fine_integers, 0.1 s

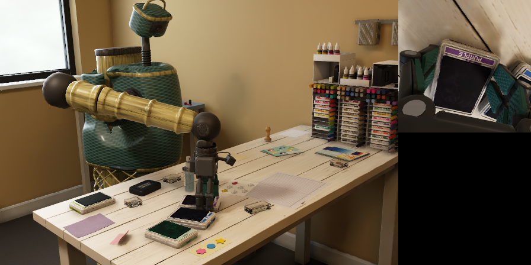R 753 -485 21, 0 0 -100, 44 -90 0, 83. Base. Camera 1506 -1471 542, -60 76 -24, 79 61 -3
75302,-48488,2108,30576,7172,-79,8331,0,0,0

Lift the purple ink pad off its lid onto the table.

75278,-48136,3534,30578,7171,-84,7365,1,1,0
